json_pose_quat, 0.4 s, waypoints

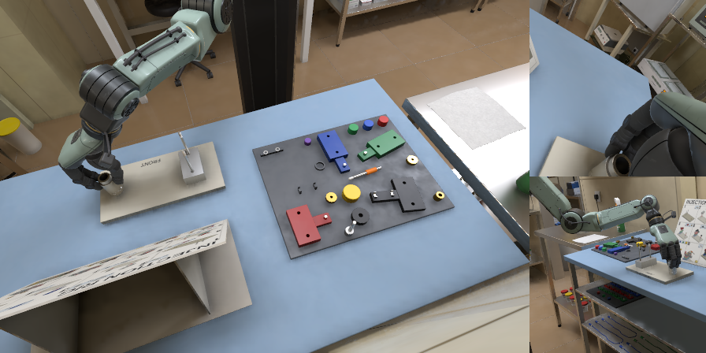R 688 -203 65, 1 1 -100, 25 -97 0, 24, tips 19 33 148, 31 77 150, 8 76 150, -13 52 68. Base. Camera 936 246 600, -51 -14 -85, -20 98 -4
{"arm": {"position": [0.688, -0.203, 0.065], "rotation": [0.002, -0.992, -0.124, -0.004], "gripper": 0.024, "thumb": [0.019, 0.033, 0.148], "index": [0.031, 0.077, 0.150], "middle": [0.008, 0.076, 0.150], "ring": [-0.013, 0.052, 0.068]}, "base": [0.000, 0.000, 0.000]}

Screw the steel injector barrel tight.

{"arm": {"position": [0.690, -0.201, 0.065], "rotation": [0.003, -0.991, 0.132, 0.003], "gripper": 0.009, "thumb": [0.022, 0.050, 0.144], "index": [0.030, 0.069, 0.148], "middle": [0.008, 0.068, 0.147]}}
